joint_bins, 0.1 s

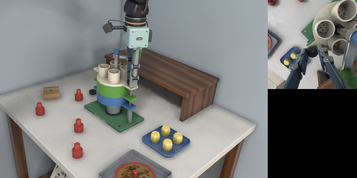R joints 3 35 -6 84 4 61 16, 582 -68 184, 0 0 -100, 45 90 0, 28. Torso joints 328. Base. Camera -9 -680 607, 62 63 -48, 73 -68 6

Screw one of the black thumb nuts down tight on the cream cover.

122 130 119 127 134 130 167 27 128 128 128 128
